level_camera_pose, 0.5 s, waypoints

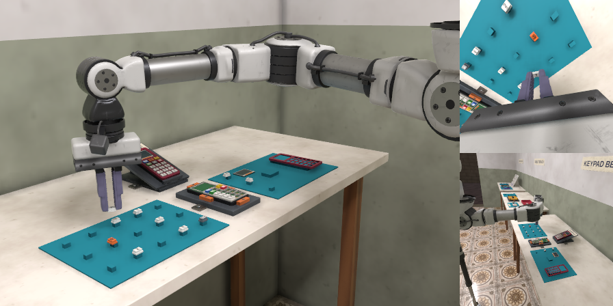R -217 328 796, -1 100 1, -93 0 -36, 12. Base. Camera 386, 0 29 96, 100 1 0
R446582449499600501407500464012 B500500500

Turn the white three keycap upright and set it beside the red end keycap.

R467578464501600500424500565010
